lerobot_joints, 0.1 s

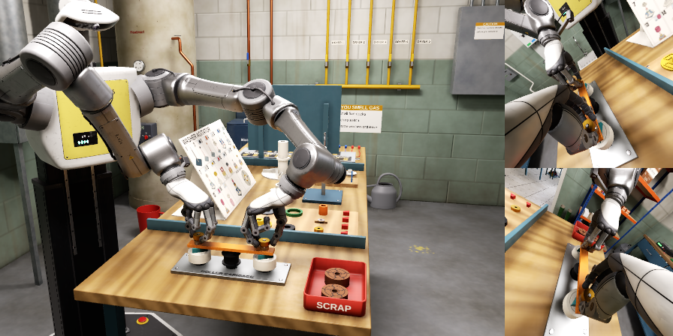R joints 108 24 -125 124 36 -60 137, 523 57 870, 0 -1 -100, 98 20 0, 23, tips 15 30 134, 25 69 135, 6 70 135, -11 45 62. L joints 84 34 -111 42 -31 88 47, 667 151 869, 0 1 -100, 80 59 1, 22, tips 16 -32 133, 27 -69 135, 5 -72 135, -11 -45 62. Torso joints 693. Base. Camera 1366 -557 1324, -70 67 -26, 69 72 -1
{"right_j1.pos": 108.3, "right_j2.pos": 24.3, "right_j3.pos": -124.5, "right_j4.pos": 124.3, "right_j5.pos": 35.8, "right_j6.pos": -59.5, "right_j7.pos": 136.7, "right_grip.pos": 22, "right_thumb_x.pos": 15.2, "right_thumb_y.pos": 30.0, "right_thumb_z.pos": 133.8, "right_index_x.pos": 25.5, "right_index_y.pos": 69.0, "right_index_z.pos": 135.0, "right_middle_x.pos": 5.9, "right_middle_y.pos": 69.5, "right_middle_z.pos": 134.6, "right_ring_x.pos": -10.6, "right_ring_y.pos": 44.7, "right_ring_z.pos": 62.3, "left_j1.pos": 84.2, "left_j2.pos": 33.7, "left_j3.pos": -111.1, "left_j4.pos": 42.2, "left_j5.pos": -30.6, "left_j6.pos": 88.3, "left_j7.pos": 47.3, "left_grip.pos": 21, "left_thumb_x.pos": 15.7, "left_thumb_y.pos": -32.5, "left_thumb_z.pos": 133.1, "left_index_x.pos": 26.8, "left_index_y.pos": -68.7, "left_index_z.pos": 135.1, "left_middle_x.pos": 5.4, "left_middle_y.pos": -72.5, "left_middle_z.pos": 135.5, "left_ring_x.pos": -10.9, "left_ring_y.pos": -44.7, "left_ring_z.pos": 61.6, "t1.pos": 693.2, "forward.pos": 0.0, "left.pos": 0.0, "turn_left.pos": 0.0}

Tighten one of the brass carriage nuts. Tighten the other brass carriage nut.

{"right_j1.pos": 106.3, "right_j2.pos": 31.4, "right_j3.pos": -128.2, "right_j4.pos": 121.4, "right_j5.pos": 17.0, "right_j6.pos": -39.1, "right_j7.pos": 119.4, "right_grip.pos": 30, "right_thumb_x.pos": 14.2, "right_thumb_y.pos": 25.0, "right_thumb_z.pos": 133.8, "right_index_x.pos": 25.5, "right_index_y.pos": 74.0, "right_index_z.pos": 135.0, "right_middle_x.pos": 6.0, "right_middle_y.pos": 74.5, "right_middle_z.pos": 134.6, "right_ring_x.pos": -10.6, "right_ring_y.pos": 43.7, "right_ring_z.pos": 65.3, "left_j1.pos": 82.9, "left_j2.pos": 44.3, "left_j3.pos": -107.4, "left_j4.pos": 58.9, "left_j5.pos": -27.4, "left_j6.pos": 66.6, "left_j7.pos": 71.3, "left_grip.pos": 29, "left_thumb_x.pos": 14.7, "left_thumb_y.pos": -27.5, "left_thumb_z.pos": 134.1, "left_index_x.pos": 26.8, "left_index_y.pos": -74.7, "left_index_z.pos": 135.1, "left_middle_x.pos": 5.4, "left_middle_y.pos": -77.5, "left_middle_z.pos": 135.5, "left_ring_x.pos": -10.9, "left_ring_y.pos": -43.7, "left_ring_z.pos": 64.6, "t1.pos": 692.8, "forward.pos": 0.0, "left.pos": -0.1, "turn_left.pos": 0.0}
